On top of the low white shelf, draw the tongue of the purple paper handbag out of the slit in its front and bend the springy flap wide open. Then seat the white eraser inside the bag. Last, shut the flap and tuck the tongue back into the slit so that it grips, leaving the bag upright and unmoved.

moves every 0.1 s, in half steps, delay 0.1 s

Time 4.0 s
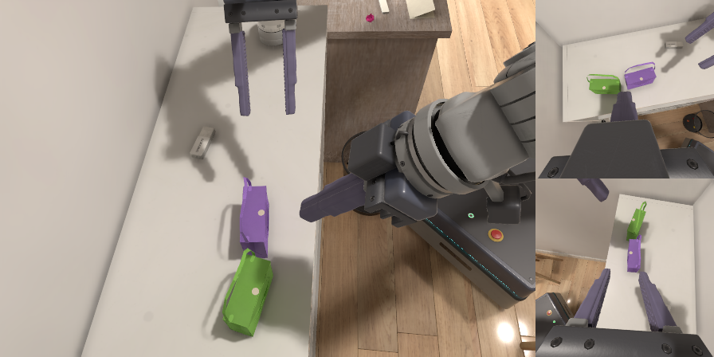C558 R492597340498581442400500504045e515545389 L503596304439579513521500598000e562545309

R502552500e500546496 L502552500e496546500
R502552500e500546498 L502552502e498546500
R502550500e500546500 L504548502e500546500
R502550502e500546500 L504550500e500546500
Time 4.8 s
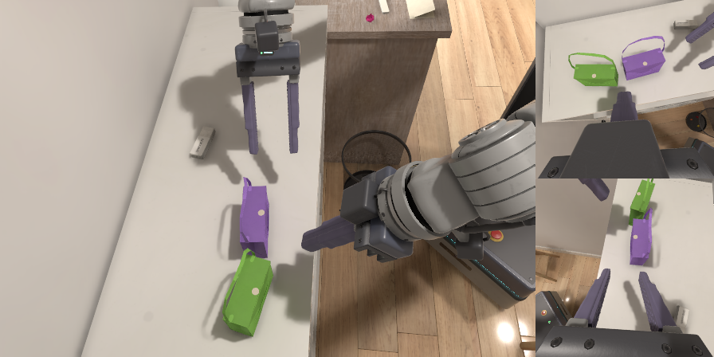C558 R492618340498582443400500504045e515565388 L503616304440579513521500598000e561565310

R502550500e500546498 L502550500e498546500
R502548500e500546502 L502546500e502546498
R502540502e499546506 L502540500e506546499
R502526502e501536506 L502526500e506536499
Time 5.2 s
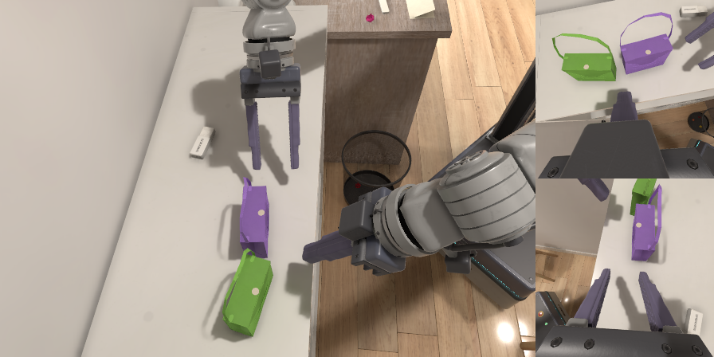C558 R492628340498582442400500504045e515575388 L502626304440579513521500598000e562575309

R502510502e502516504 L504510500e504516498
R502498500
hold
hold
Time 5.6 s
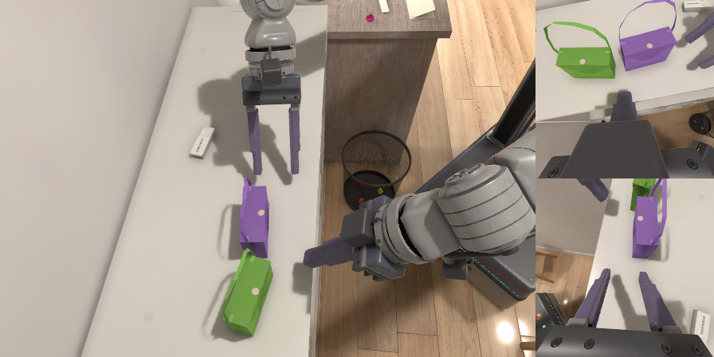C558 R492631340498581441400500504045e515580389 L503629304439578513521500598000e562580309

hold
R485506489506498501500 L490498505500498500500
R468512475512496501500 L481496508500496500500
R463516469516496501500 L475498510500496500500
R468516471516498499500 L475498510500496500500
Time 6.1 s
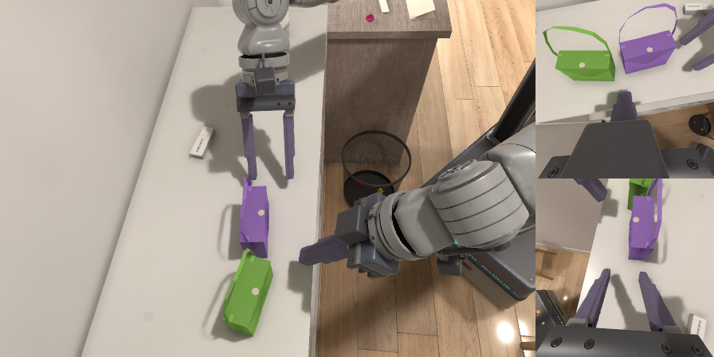C558 R489632338499583445400500502045e511580384 L501629305439578512519500598000e561580310

R482510474512500499500 L473496512500494502500
R494506475510500501500 L475494510500494502500
R504504476508500501500 L479496508500496502500
R506502476506500501500 L483496507500496500500
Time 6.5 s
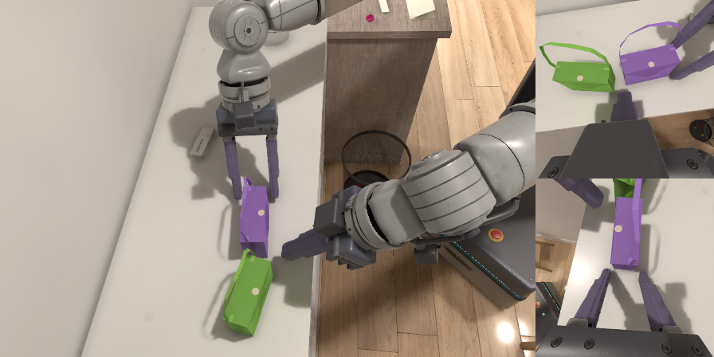C558 R484635332499588453400500501045e506580374 L495629307438578510516500599000e556580313

R505500484 L490498505
hold
hold
hold
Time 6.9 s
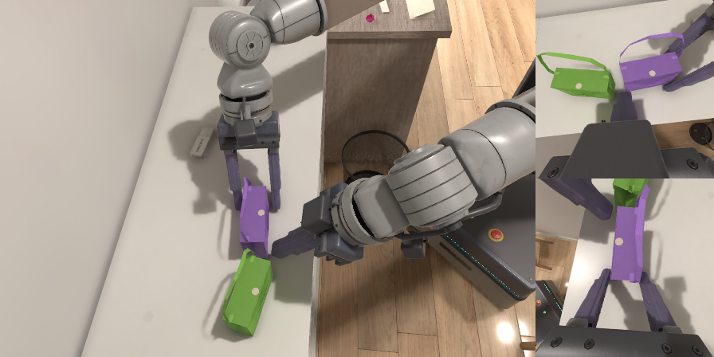C558 R484636328499589455400500501045e506580370 L492629308438578509514500599000e553580314

hold
R502496502500500500487 L496496502
L488496503
L486494503500498502500
L488494501
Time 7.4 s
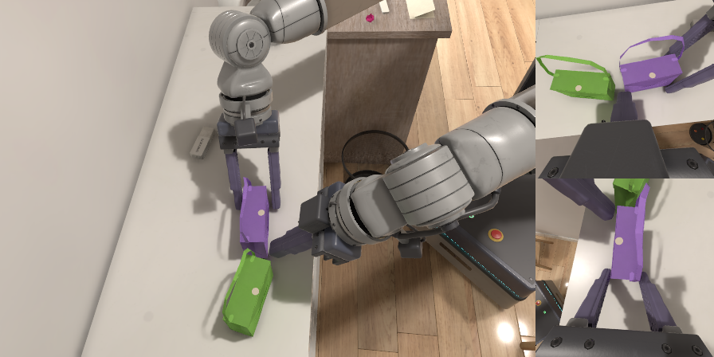C558 R484636329499589455400500501041e506580370 L491629308438578509514500599000e552580314

L494494501502500502500
hold
hold
L504496500
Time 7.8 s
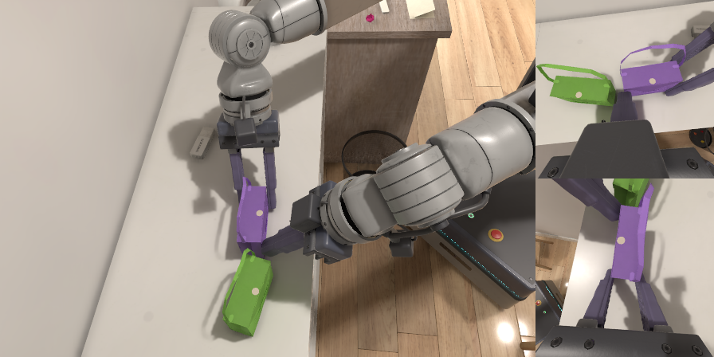C558 R484636329499589455400500501032e506580370 L489628308437577509513499599000e550580314

hold
hold
R502496500500500500493
hold
R504496500500500500493
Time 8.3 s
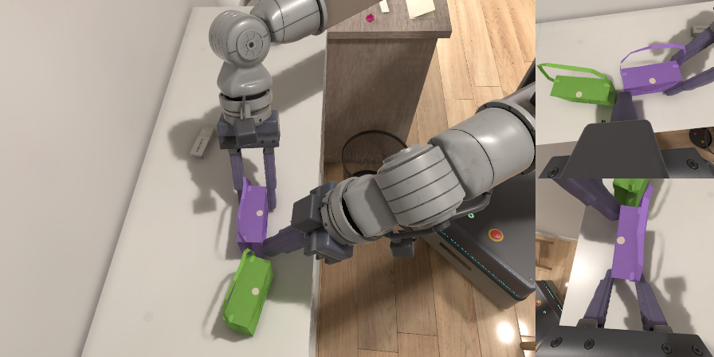C558 R484636329499589455400500501032e506580370 L489628308437577509513499599000e551580314

hold
hold
L500490500499500506500
L500482500499500510500
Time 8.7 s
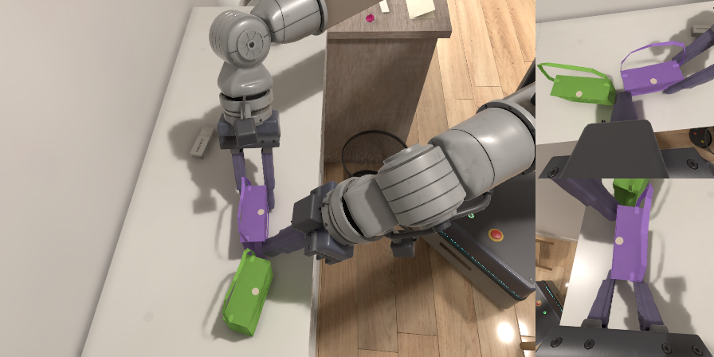C558 R484636328499589455400500502026e506580370 L489628308437577509513499599000e551580314

L502476500501498514500
L500474500501496516500
L496472500501492516500
L496478500501492512500
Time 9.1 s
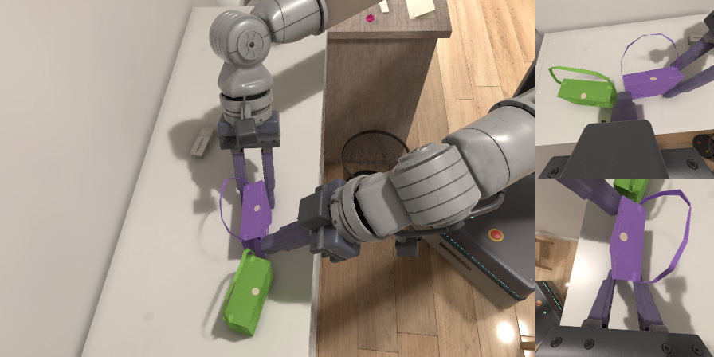C558 R484636328499589455400500501026e506580370 L489625308430571508512500599000e554580315

hold
hold
L488484501501490508500
R500496502 L472472502501480514500
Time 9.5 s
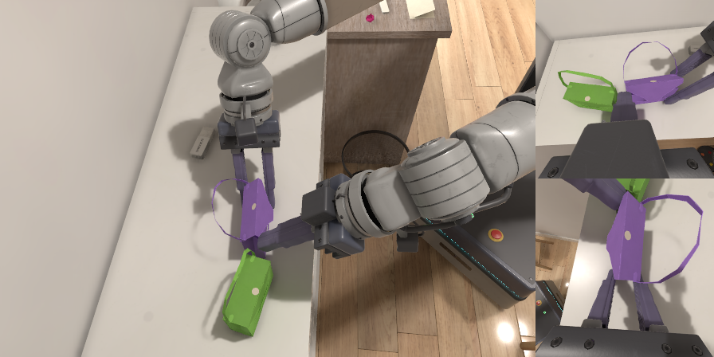C558 R484636328499589455400500501026e506580370 L488622308427568506509500600000e556580316

L465476505501480512500
L468488503500484504500
L474498502500488500500
L478500502
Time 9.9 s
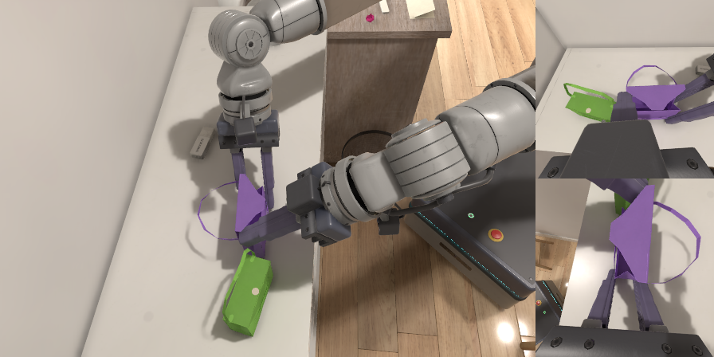C558 R484636329499589455400500501026e506580370 L481619308422562497496500600000e553580321

L484500501500498498500
L492502501
L514498501
L536496499
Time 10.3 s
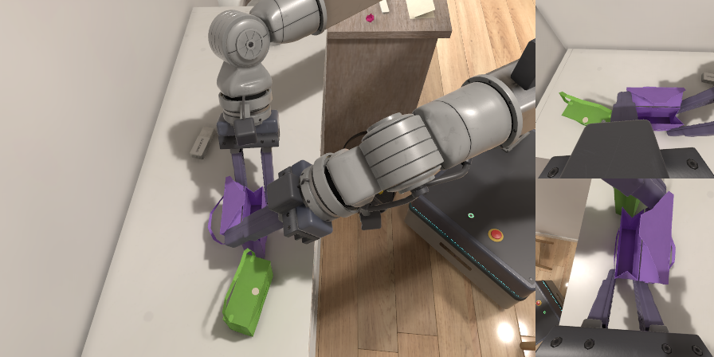C558 R484636329499589455400500501026e506580370 L477620308423563495493500600000e548580322

L558496497500510500500
L567496492500522500500
L554496481498534500500
L534494473498542502500
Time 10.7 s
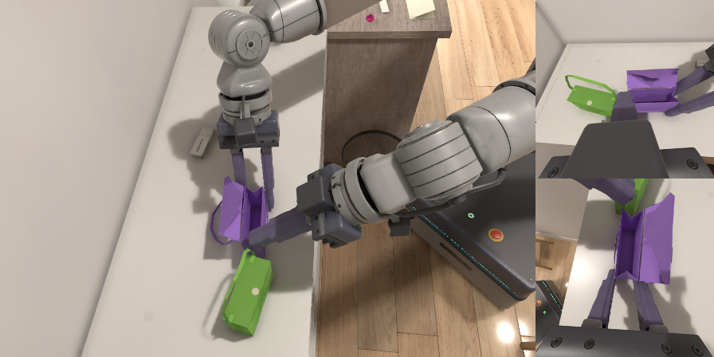C558 R484636329499589455400500501026e506580370 L487620307423563500500500600000e558580319

L521492472498546504500
L516492473498546504500
L517496471498544502500
L517500469500538498500
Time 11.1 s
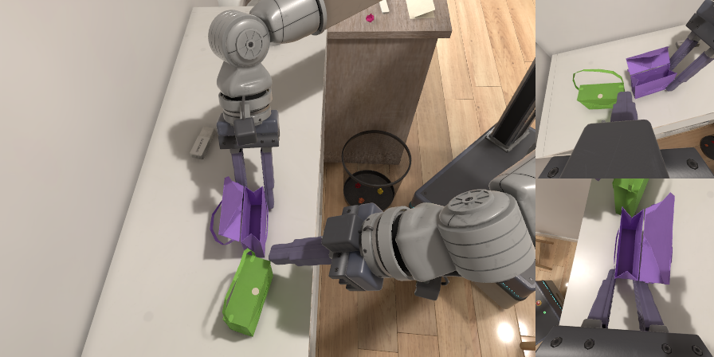C558 R484636329499589455400500501026e506580370 L492619302425562523531502595000e560580301

L514502473502528496500
L512500479502518496500
L509500491
hold
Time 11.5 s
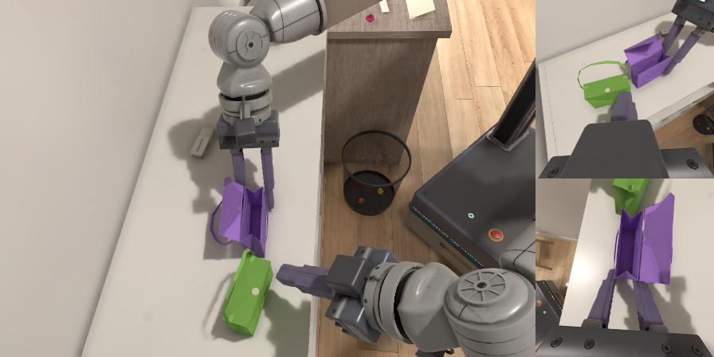C558 R484636329499589455400500501026e506580370 L495620296433563539550501586000e557580287

hold
hold
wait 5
L500496502
L500496504
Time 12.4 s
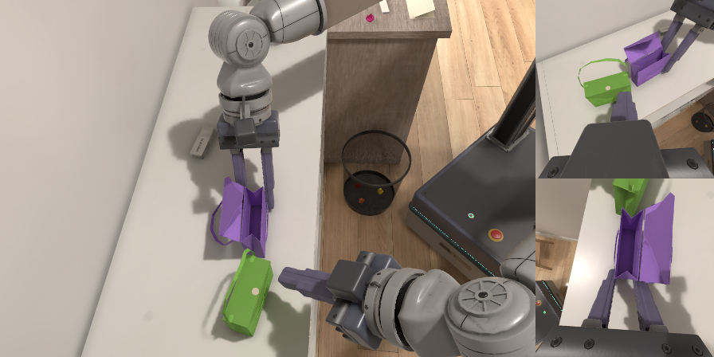C558 R484636328499589455400500501026e506580370 L495620295434564539551500586000e557580286

hold
hold
hold
R502496500500500500512
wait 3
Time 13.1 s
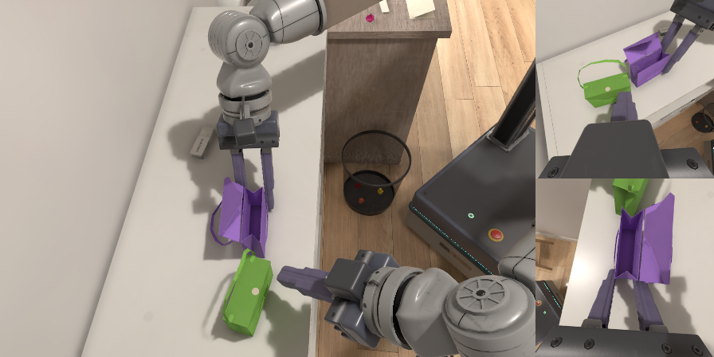C558 R484636328500589455400500501026e506580370 L495620296434564539551500586000e557580286

hold
hold
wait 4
R504496504
R503494512498500500500
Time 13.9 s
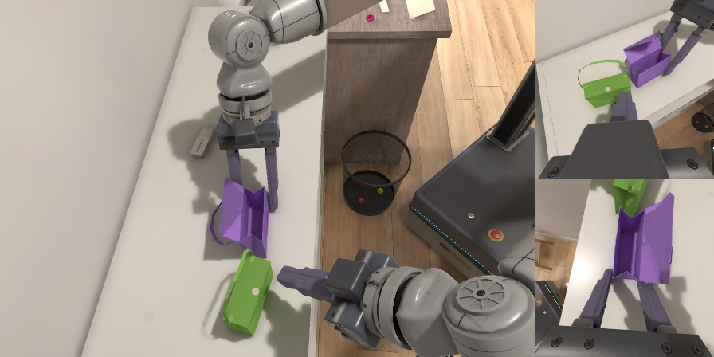C558 R484636328500589455400500501038e506580370 L495620296434564539551500586000e557580286

R504492520496502502500
R504490522494502501500
R504490520
R502492520496500500500
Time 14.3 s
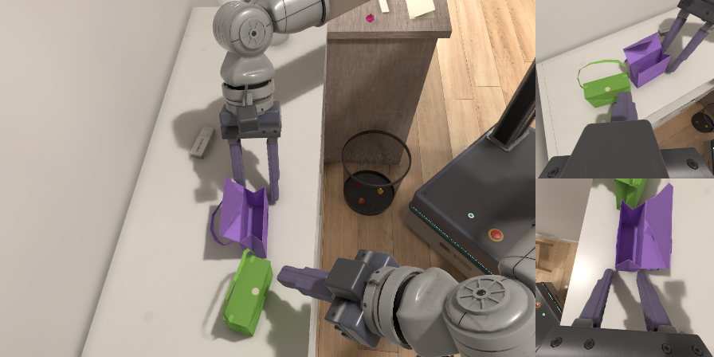C558 R485635332499588452400500502038e507580374 L495620296433564539551500586000e557580286

R498492522496496504500
R487490529493484511500
R481488534494470522500
R479490532495454532500
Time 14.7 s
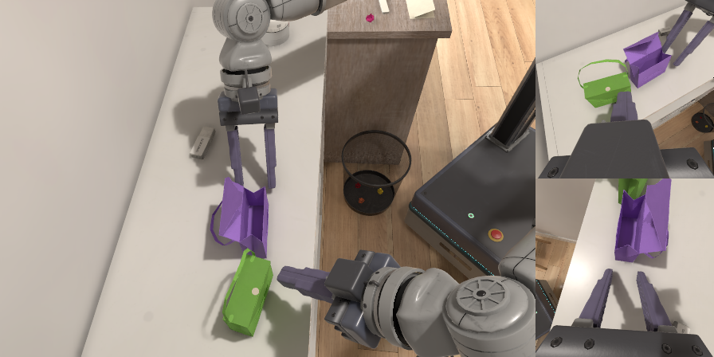C558 R483634337498586449400494495038e507580380 L495620296434564539551500586000e557580286

R481490528497442540500
R484492525498438544500
R488494521500438544500
R488494521502438544500
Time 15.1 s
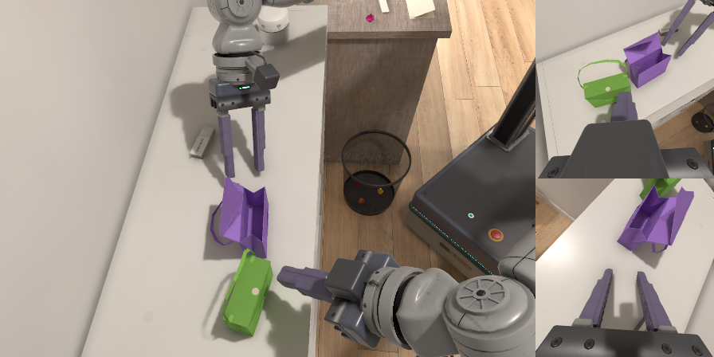C558 R479633343495584446416467457038e505580387 L495620296434564539551500586000e557580286

R486492521502438544500
R484492525502438546500
R482490527502438546500
R481490528502440546500
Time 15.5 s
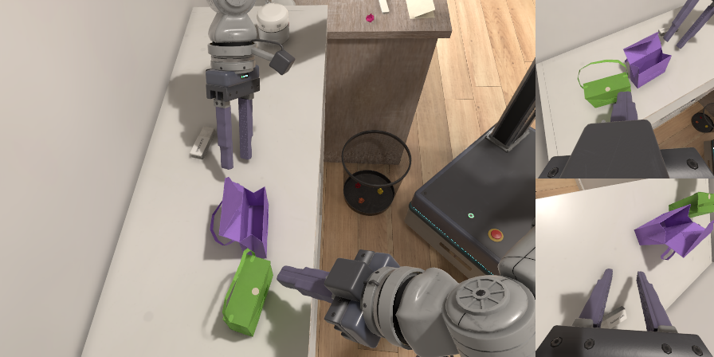C558 R475632347492583445456447427038e503580392 L495620296434564539551500586000e557580286

R479490530502440548500
R479490530502440548500
R479490530504442549500
R479490530506442549500
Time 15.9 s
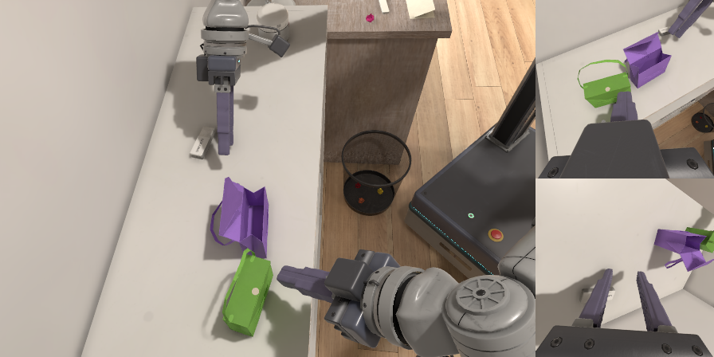C558 R471630353489580442510443419038e501580399 L495620296434564539551500586000e557580286

R481492528506442549500
R482492527508442549500
R481492528510442551500
R484492527510442549500
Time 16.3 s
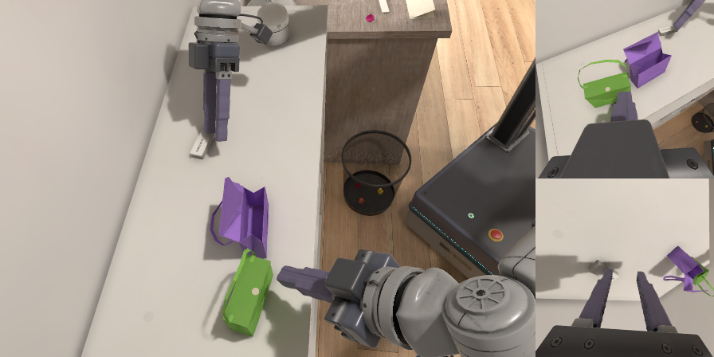C558 R466629359485579440560459431038e499580405 L495620296434564539551500586000e557580286

R486494527510444547500
R486494525510448545500
R488494523511454539500
R493496515508466529500
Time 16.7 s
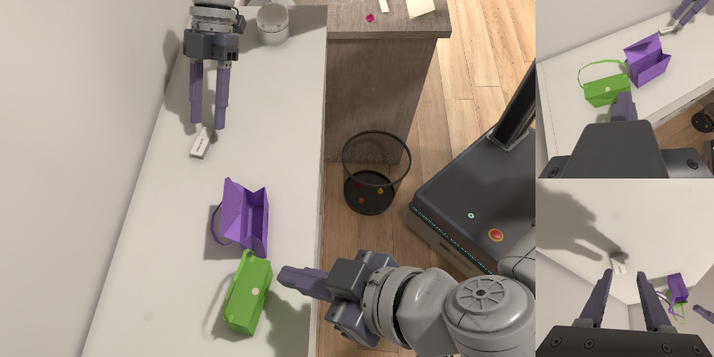C558 R463629365482578440590489459038e498580410 L495620296434564539551500586000e557580286

R497496510504480518500
R500496504
hold
R502496500500500500500
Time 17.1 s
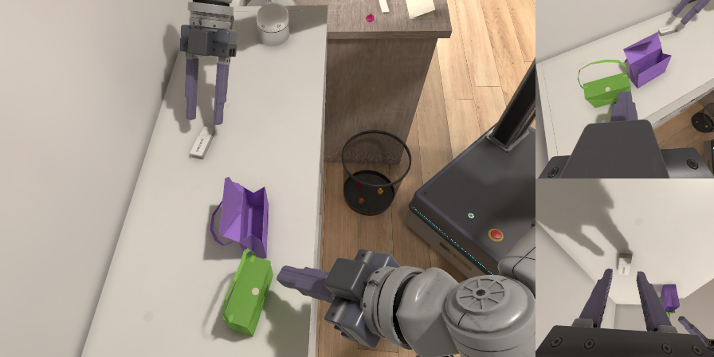C558 R461629366481578440595500470038e497580412 L495620296434564539551500586000e557580286

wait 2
R504496504
R503498506500498500500
hold
R502496502
R502496502
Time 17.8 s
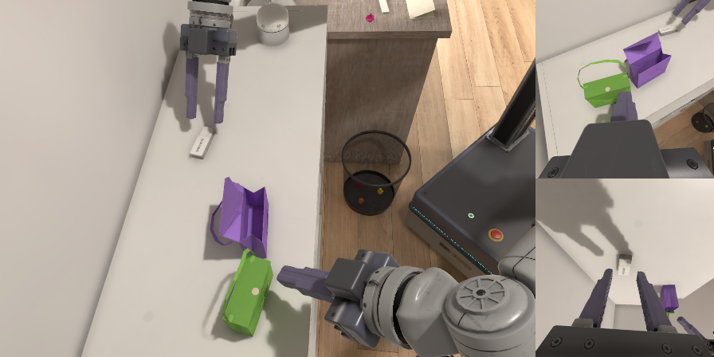C558 R462629367482578440596500471038e497580412 L495620296434564539551500586000e557580286

hold
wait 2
L502498500
R502504500e500508500 L502506500e498508498
R502520500e500522500 L502520500e498522498
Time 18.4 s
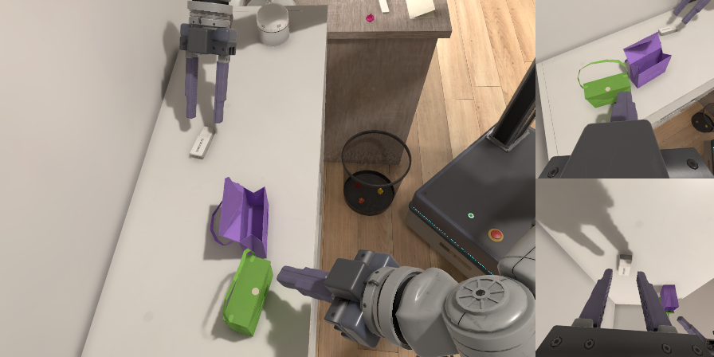C558 R461629367482578440596500471038e497580413 L495620296434564539551500586000e557580286

R502532500e500536500 L504532500e500536498
R502534500e502536500 L502534500e500536498
R504522500e502526500 L502522500e498526500
hold
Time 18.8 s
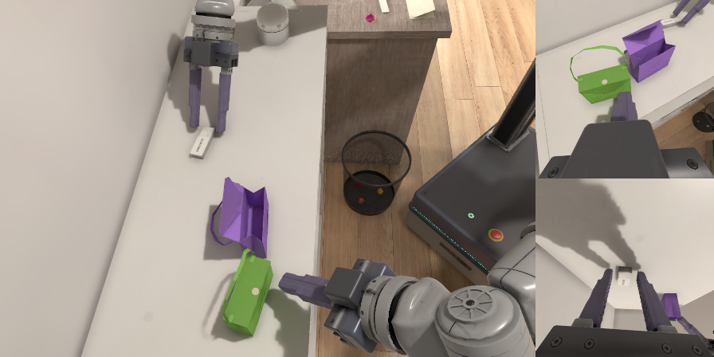C558 R461636367482578440596500471038e497586413 L495627296434564539551500586000e557586286

hold
hold
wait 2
R502498502500500500479
hold
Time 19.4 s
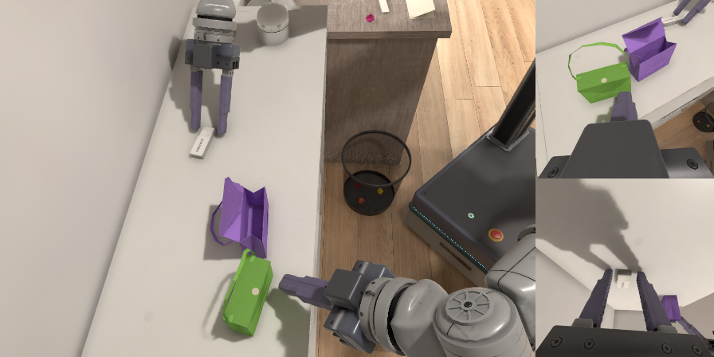C558 R462636367482578440596500471038e497587413 L495627296433564539551500586000e557587286

hold
R502496500
hold
hold
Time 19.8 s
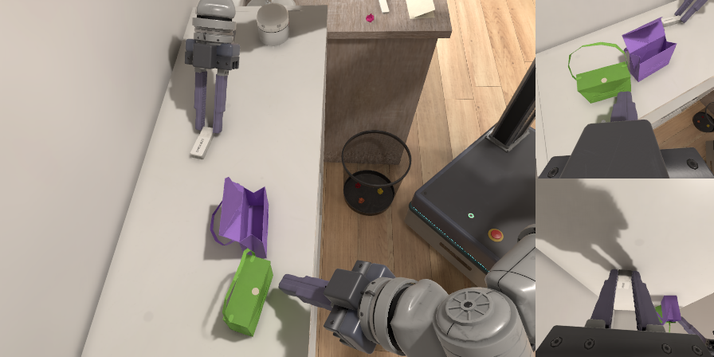C558 R462636367482578440596500471021e497587413 L495627296433564539551500586000e557587286

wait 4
R502488500e500490500 L504488502e498490500
R502472500e500476500 L504474502e498476500
R502460500e500462500 L502460500e498462500
R504458502e502462500 L502458500e498462498
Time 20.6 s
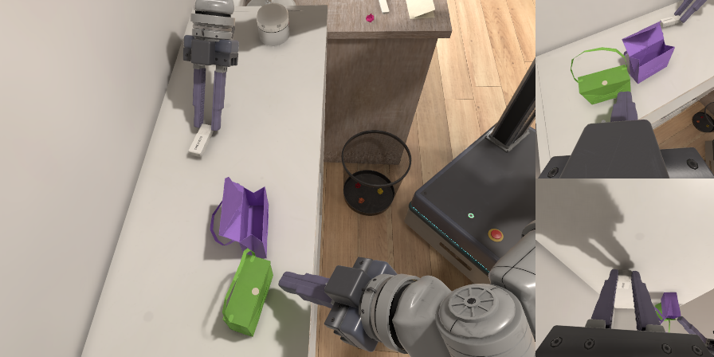C558 R461633367482578440596500471021e497585413 L495624296434564539551500586000e557585286

R504470502e502474500 L502470500e498474498
hold
R502496500
hold
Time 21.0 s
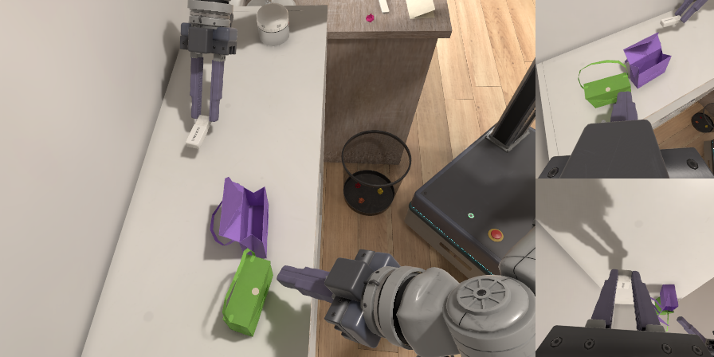C558 R462629367482578440596500471021e497579413 L495620296434564539551500586000e557579286

hold
hold
R502496500503496512500
R504494500508492523500
R508494501513488535500
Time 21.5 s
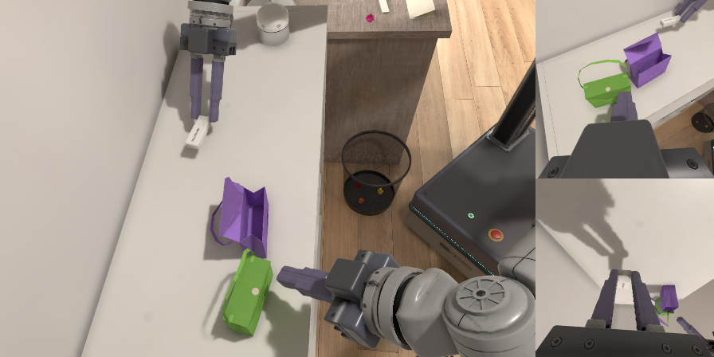C558 R461629367480578440596503472021e498580412 L495620296434564539551500586000e557580286

R510490499516486544500
R512486495520484548500
R515484493522484546500
R519482490524482546500
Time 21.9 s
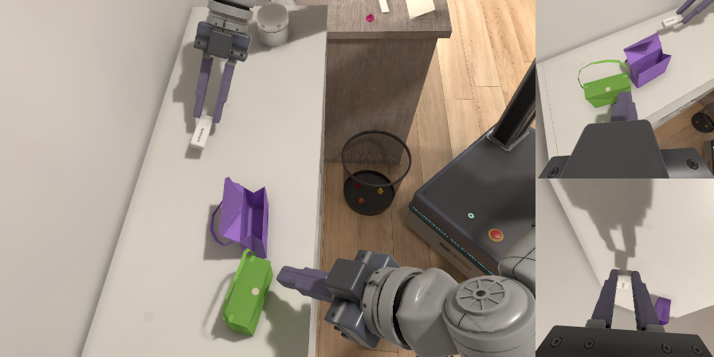C558 R463628367464576446593533484021e509580409 L495620296433564539551500586000e557580286

R519480488528482547500
R523476484528482545500
R528472478530482545500
R541464463528484545500
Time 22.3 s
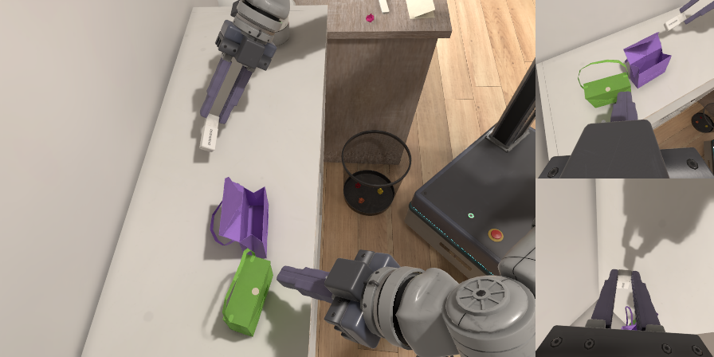C558 R467624364446571455578563505021e523580403 L495620296433564539551500586000e557580286

R555458447524486544500
R566454435520486542500
R569454428523486540500
R567462426531484539500
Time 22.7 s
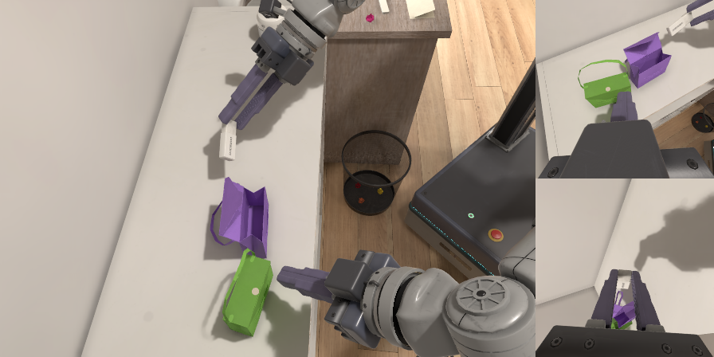C558 R477617354430559460553581526021e542580392 L495620296433564539551500586000e557580286

R561468425541482538500
R553474426551482537500
R547476426555482535500
R536480427556482531500
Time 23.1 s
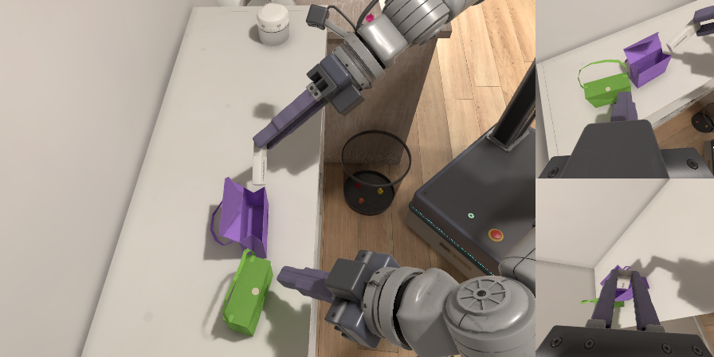C558 R489611338420549466526580554021e558580376 L495620296433564539551500586000e557580286

R526482432550484526500
R500486450537488517500
R476492472519494510500
R463496491
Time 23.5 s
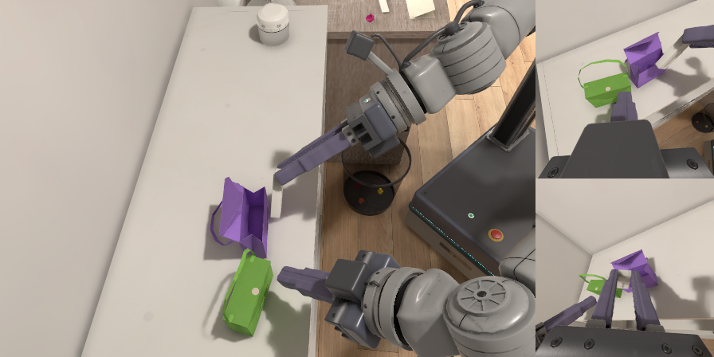C558 R494608324414544473505559581021e564580359 L495620296433564539551500586000e557580286

R466496501
R480496504
hold
hold
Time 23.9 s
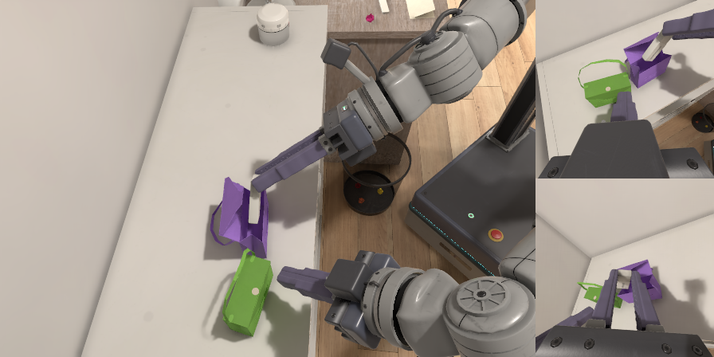C558 R487608322414544474504557582021e558580357 L495620296433564539551500586000e557580286

hold
hold
hold
R504496504
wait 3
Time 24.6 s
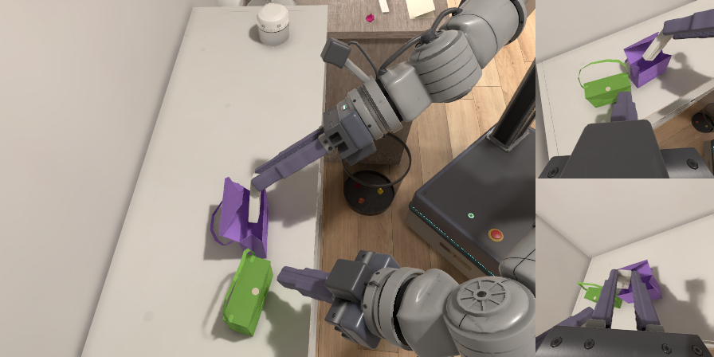C558 R488608323414544474504557582021e558580358 L495620296433564539551500586000e557580286

R496510502501496494500
R492520501501492488500
R488528501501492484500
R490530501502494482500
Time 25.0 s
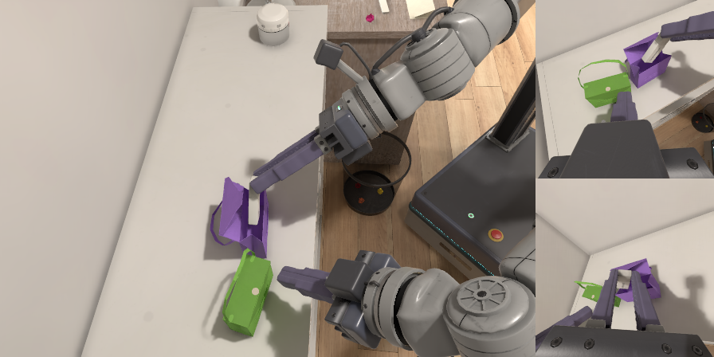C558 R487610323417547472504556583021e556580359 L495620296433564539551500586000e557580286

R494528499500498482500
R496526498500500482500
R496522498499500484500
R496518498499496486500
